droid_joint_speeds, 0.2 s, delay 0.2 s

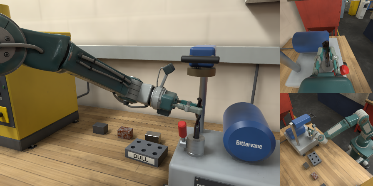R joints 11 29 90 89 -67 118, 590 -292 1125, 18 -97 -18, -98 -18 0, 15. Camera 76 -423 1315, 82 50 -27, 52 -85 -1

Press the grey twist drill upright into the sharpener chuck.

[0.00, 0.03, 0.05, -0.04, 0.00, 0.09, 1.00]
